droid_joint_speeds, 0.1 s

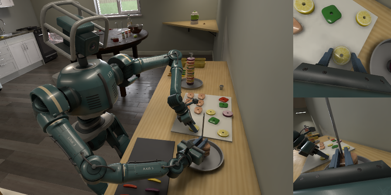R joints 58 8 -80 57 -9 33 -114, 546 166 96, 16 99 0, 99 -16 0, 14. L joints 94 60 -122 122 -135 73 111, 439 315 25, 41 29 -86, 57 -82 0, 57. Torso joints 378. Base. Camera 764 -464 704, -56 67 -50, 80 60 -9

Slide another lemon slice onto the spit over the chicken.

[0.20, 0.23, -0.05, 0.50, -0.02, -0.28, 0.25, 0.87, 0.31, 0.16, 0.13, 0.27, 0.26, 0.24, -0.24, 0.48, -0.007, 0.000, 0.000, 0.00]
